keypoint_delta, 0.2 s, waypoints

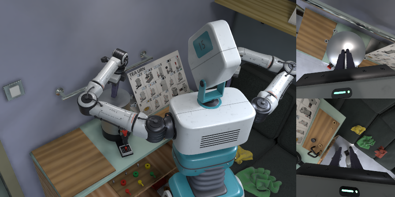R 423 1096 1351, 0 100 0, 92 0 -38, 32. L -166 1099 1309, -17 98 5, 31 0 95, 7. Base. Camera 1384, 1 65 76, 100 -1 0

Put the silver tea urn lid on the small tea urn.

R500500500 L500506500498500494502500506 B500500500
